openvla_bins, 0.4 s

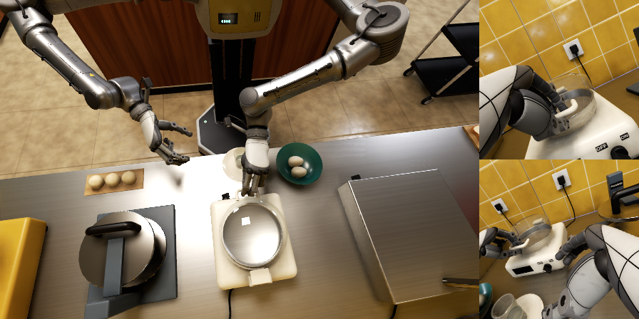R -164 -42 689, 81 30 50, -6 90 -44, 75, tips 11 5 134, 25 96 136, 7 96 136, -11 43 71. L 19 86 659, -17 85 49, -15 -51 85, 2, tips 18 -45 134, 25 -66 135, 6 -61 135, -11 -44 66. Camera 778, 4 -43 -90

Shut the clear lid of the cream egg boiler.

109 126 119 128 128 128 184 128 128 128 128 128 128 128 128 128 128 128 128 128 128 128 128 128 128 0 128 128 128 128 128 128 128 128 128 128 128 128
